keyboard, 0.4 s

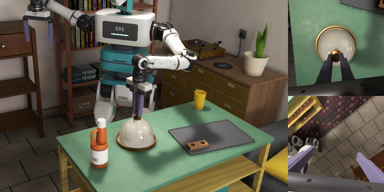R -554 540 1846, 0 100 0, -97 0 23, 128. L 7 756 1453, 0 100 0, 71 0 -70, 20. Base. Camera 914, 2 42 91, 100 -5 0

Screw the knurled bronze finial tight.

L> d1 f7 x20
